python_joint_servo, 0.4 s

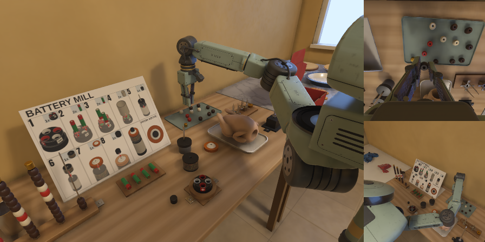R joints 54 101 -79 77 -82 102 -156, 796 -152 116, 2 -1 -100, 1 -100 1, 18. Torso joints 579. Base. Camera 153 421 510, 67 -55 -50, -65 -75 -5
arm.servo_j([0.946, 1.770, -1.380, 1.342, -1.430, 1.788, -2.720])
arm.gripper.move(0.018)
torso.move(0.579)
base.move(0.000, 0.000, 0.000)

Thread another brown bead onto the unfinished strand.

arm.servo_j([0.897, 1.875, -1.347, 1.473, -1.299, 1.791, -2.508])
arm.gripper.move(0.015)
